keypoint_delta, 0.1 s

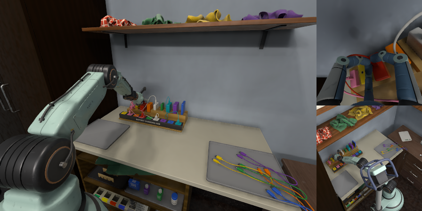R -124 436 1105, 31 53 79, 27 74 -61, 4, tips 0 -5 133, 15 3 132, -9 4 130. Base. Camera 551, 0 40 92, 100 0 0

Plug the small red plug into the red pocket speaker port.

R501513500500506497497499502t500511493i485497491m508497494 B500500500
